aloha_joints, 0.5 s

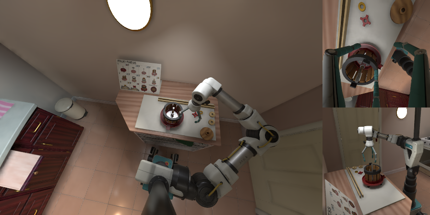R joints 109 40 -85 105 -75 102 70, 453 -99 200, 0 0 -100, -100 6 0, 116, tips 0 -61 199, 59 34 199, -57 33 200. Torso joints 302. Base. Camera 103 11 947, 43 13 -90, 28 -96 0
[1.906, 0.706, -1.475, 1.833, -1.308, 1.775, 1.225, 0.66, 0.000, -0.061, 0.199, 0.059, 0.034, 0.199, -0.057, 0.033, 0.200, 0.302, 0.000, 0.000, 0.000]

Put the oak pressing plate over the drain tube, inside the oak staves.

[1.842, 1.072, -1.504, 2.006, -1.391, 1.750, 0.999, 0.41, 0.000, -0.037, 0.199, 0.038, 0.022, 0.199, -0.037, 0.021, 0.200, 0.301, 0.000, 0.000, 0.000]
